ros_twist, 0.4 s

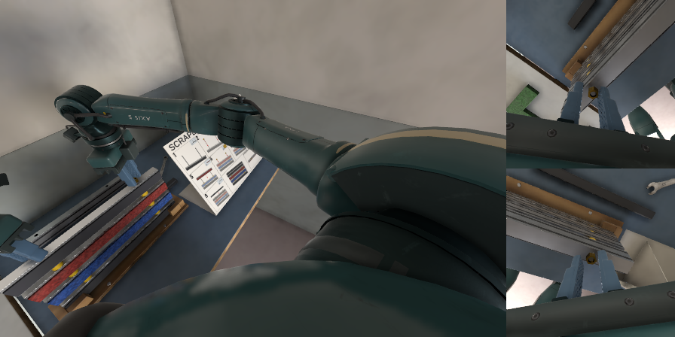R 558 -29 229, 0 0 -100, 80 -60 0, 22. L 485 191 223, 0 -1 -100, -68 -74 1, 22. Base. Camera 90 -54 604, 53 -46 -71, -66 -75 0

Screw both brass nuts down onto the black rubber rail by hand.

right_twist: {linear: {x: 0.001, y: -0.001, z: 0.000}, angular: {x: -0.01, y: -0.02, z: 2.11}}
right_gripper: {position: 0.022}
left_twist: {linear: {x: 0.000, y: 0.001, z: 0.000}, angular: {x: -0.02, y: 0.04, z: 2.09}}
left_gripper: {position: 0.022}
cmd_vel: {linear: {x: 0.000, y: 0.000}, angular: {z: 0.000}}
